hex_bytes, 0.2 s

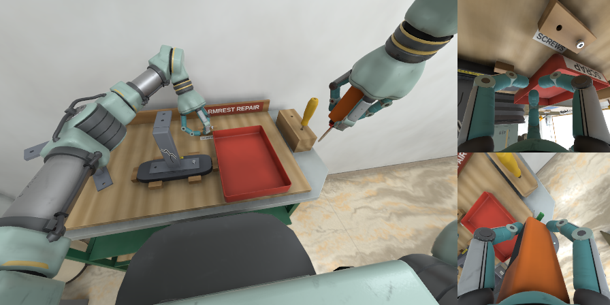R 265 218 309, 4 96 28, 49 23 -84, 41, tips 0 -28 145, 28 16 146, -23 12 146. L -90 386 437, 32 89 -32, 40 18 90, 19, tips 0 17 133, 16 -9 133, -15 -9 133. Base. Head -8 48. Camera 1318, 0 75 67, 100 0 0

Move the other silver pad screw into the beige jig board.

800800800800800800D068008008008008008008008008007B875284489087E982DE6800800800800800800800800800800800800800800
